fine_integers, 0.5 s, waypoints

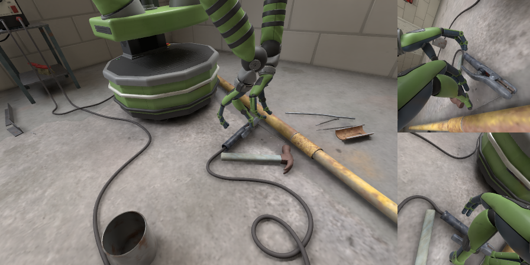R 593 -69 103, 30 6 -95, -93 -22 -30, 96, tips 15 -15 143, 23 96 144, 6 96 144. L 631 69 102, 44 4 -90, 13 98 11, 25, tips 15 -21 147, 23 -61 144, 6 -62 143. Camera 950 -551 535, -62 49 -61, 67 73 -9
59324,-6885,10288,-22665,17996,-2917,9569,1494,-1459,14271,2303,9584,14404,614,9637,14374,63052,6892,10198,2119,26813,1114,2545,1526,-2105,14657,2341,-6133,14391,613,-6167,14346

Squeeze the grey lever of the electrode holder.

59531,-5183,9088,-21108,19542,-3179,9580,1493,-1447,14273,2301,9603,14403,613,9656,14376,62782,6591,9398,3078,26592,1133,2537,1530,-2048,14637,2358,-6145,14416,611,-6186,14355
